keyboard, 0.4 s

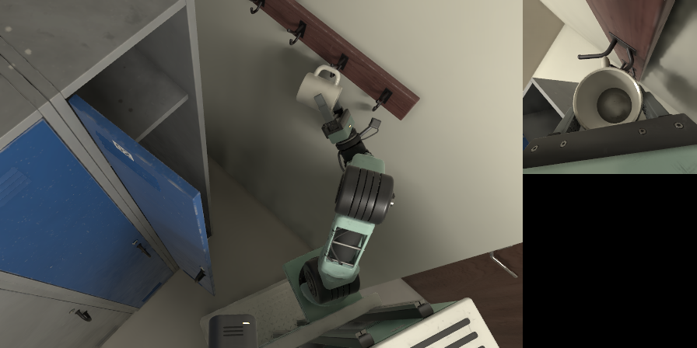R 247 993 580, -53 -47 70, 39 60 70, 79. Camera 2594, 8 94 34, 100 -8 0

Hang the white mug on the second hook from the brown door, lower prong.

> d6 f4 w7 x10
